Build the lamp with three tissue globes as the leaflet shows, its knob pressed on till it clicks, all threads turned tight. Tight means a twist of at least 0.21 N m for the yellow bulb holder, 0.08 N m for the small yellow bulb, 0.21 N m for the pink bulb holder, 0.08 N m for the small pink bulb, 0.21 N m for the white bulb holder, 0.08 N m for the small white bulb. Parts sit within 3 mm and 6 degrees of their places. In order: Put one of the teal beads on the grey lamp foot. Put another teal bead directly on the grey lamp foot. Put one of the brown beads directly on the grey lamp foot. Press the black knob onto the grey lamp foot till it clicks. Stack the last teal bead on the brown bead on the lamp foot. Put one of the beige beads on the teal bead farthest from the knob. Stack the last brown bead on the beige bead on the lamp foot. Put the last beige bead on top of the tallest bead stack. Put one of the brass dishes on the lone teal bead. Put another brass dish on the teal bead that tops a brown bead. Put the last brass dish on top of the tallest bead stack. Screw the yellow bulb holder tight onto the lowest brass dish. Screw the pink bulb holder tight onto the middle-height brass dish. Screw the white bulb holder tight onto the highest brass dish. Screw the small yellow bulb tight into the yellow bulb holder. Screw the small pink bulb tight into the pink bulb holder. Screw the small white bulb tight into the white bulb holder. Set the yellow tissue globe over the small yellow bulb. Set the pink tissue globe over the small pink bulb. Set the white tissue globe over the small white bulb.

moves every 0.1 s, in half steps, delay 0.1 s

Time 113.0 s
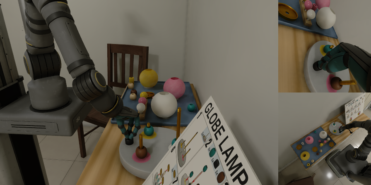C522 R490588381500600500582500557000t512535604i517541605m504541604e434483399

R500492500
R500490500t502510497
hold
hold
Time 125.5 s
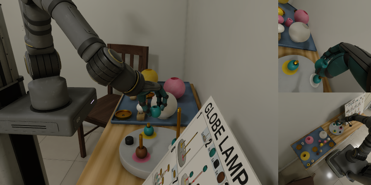C522 R507566376521597514579475556026t513520604i518558605m504558605e431483397

R453496431500516500500
R466506446500512502500
R478520465500508502500
R488530481
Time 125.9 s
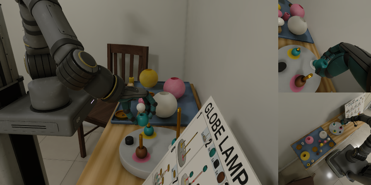C522 R500566366521597512583475549026t513520604i518558605m504558605e429483396

R495526491500502500500
hold
hold
hold
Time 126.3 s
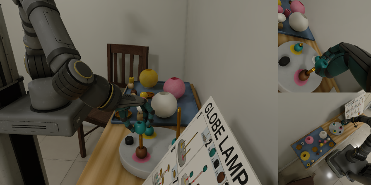C522 R499570365521597512584475548026t513520604i518558605m504558605e429484393

hold
hold
R502500500
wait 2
R502504502
R502508502
R502512502
R502512500
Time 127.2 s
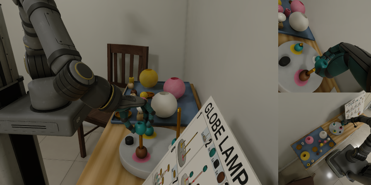C522 R499571365522597512584475548026t513520604i518558605m504558605e430485393

R502514500
R500516500
R500522500
R500528500
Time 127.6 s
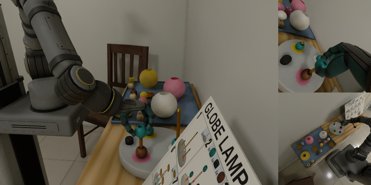C522 R499574365522597512584475548026t513520604i518558605m504558605e430486391

R502534500
R502538500
R502534500
R500528500
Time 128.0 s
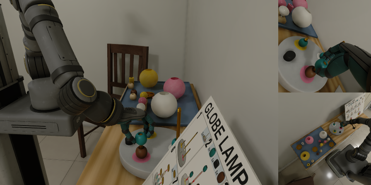C522 R499580365522597512584475548026t513520604i518558605m504558605e431488389

R500516500
hold
hold
Rt501512497i500493498m500495499
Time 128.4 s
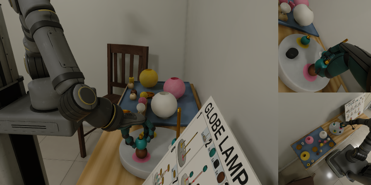C522 R499583365522597512584475548026t513520604i518558605m504558605e432489387

Rt500504499i500498499m500498499
Rt500499500i500501500m500501500
Rt500499500i500501500
Rt500499500i500502500m500502500
R500498498t500498500i500502500m500503500
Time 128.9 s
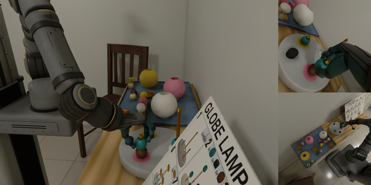C522 R499583365522597512584475548030t513518604i518560605m504560605e432489387

R496482498t500494500i500506500m500506500
R494468497t500492500i500509500m500508500
R492460501
R493464509502498502500
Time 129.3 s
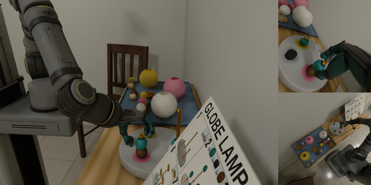C522 R498579365522597512584475548043t512512604i518567605m504567605e431488388

R495472526504494502500i499501500
R497480544506490503500
R499486568508486505500
R498488588511484507500
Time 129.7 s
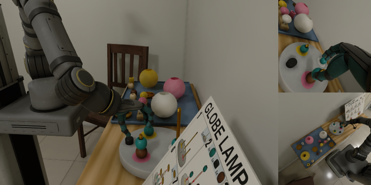C522 R497574370520597515583475551047t512509604i518569605m504569605e430485392

R498492606513480509500
R499496617515476510500
R499500621515472512500
R501504623515470514500
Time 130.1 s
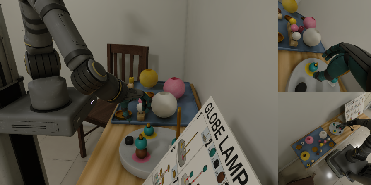C522 R497573389512596524577476559047t512509604i517569605m504569605e430482398

R501506623515470514500
R501508621515472514500
R501508621514472516500
R501510621514470516500
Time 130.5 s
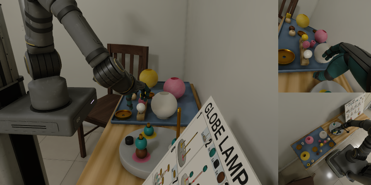C522 R496574412499594533567476570047t512509604i517569605m504569605e433482402

R503512623514470516500
R503514623514472516500
R501516623512474515500
R499516621510474515500
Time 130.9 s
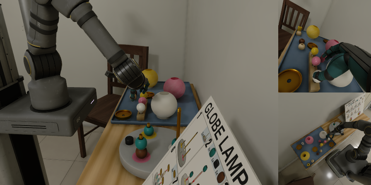C522 R496577434483590539556476579047t512509604i517569605m504569605e439484402

R499518621508476515500
R497522618509478513500
R496526612505484509500
R491528600503490506500
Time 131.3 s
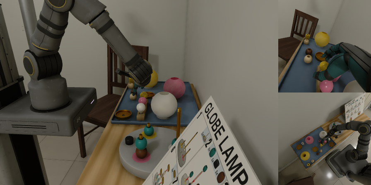C522 R495581458467586540545477586047t512509604i517569605m504569605e451489404

R488532575
R486536551
R489526527
hold
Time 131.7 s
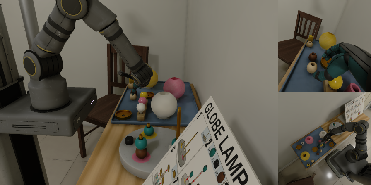C522 R493587469465585540544477587047t512509604i517569605m504569605e456493405

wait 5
R500500498
hold
hold
R495514506
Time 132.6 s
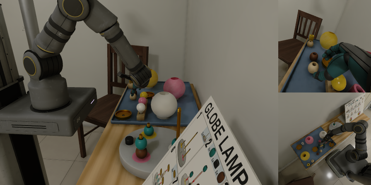C522 R492587470466585540544477587047t512509604i517569605m504569605e456493405

R491528513
R486538519
R486538519
R488532515
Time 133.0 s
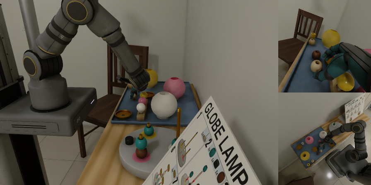C522 R490593472465585540544477587047t512509604i517569605m504569605e460497404

R491524511
R493512507
hold
R500500500
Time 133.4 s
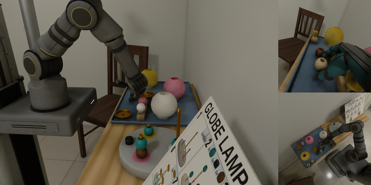C522 R489596474465585540544477587047t512509604i517569605m504569605e462499404

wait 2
Rt500506500i500495500m500495500
hold
Ri500495500m500495500
Rt500504500i500495500m500495500
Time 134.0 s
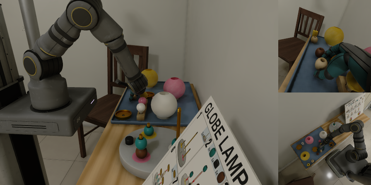C522 R489596474466585540544477587037t513514604i517564605m504564605e462499404

Rt500504500i500495500m500495500
Rt500504500i500496500m500495500
Rt500504500i500496500m500495500
Rt500499500i500501500m500495500
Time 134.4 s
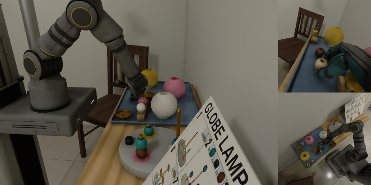C522 R489596474466585540544477587029t513517605i517560605m504558606e462499404

Rt500503500i500498500m500499500
Rt501510498i500494499m500498499
Rt501516496i500491498m500497498
Rm500496498
R502490496t501515496i500490497m500494498
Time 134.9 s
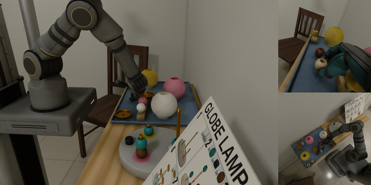C522 R489596474466585540544477587027t513519604i518559605m504558605e462499404

R507474491500504500500
R510452479500510500500t500511498i499492499
R516430466500518500500i499493499m500495499
R520418448500528500500
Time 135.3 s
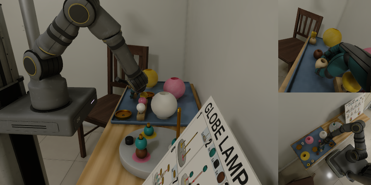C522 R490591472467585541547477585026t513519604i518558605m503558605e456494404

R525414432502534500500t501513497
R529418417502540500500t501515497i500492498
R532426407502542500500t501516496i500490497m501494498
R533436403500542500500t501517496
